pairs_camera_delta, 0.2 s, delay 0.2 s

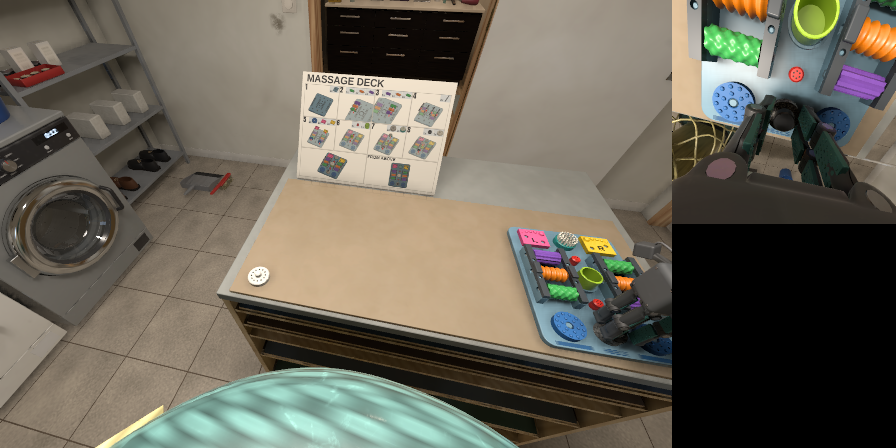R 504 178 490, 1 68 74, 98 15 -14, 33. Camera 541, 0 -69 -73

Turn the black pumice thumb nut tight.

position x=+0 y=-1 z=+1 rotation rx=-0.5 ry=-17.9 rz=-19.2
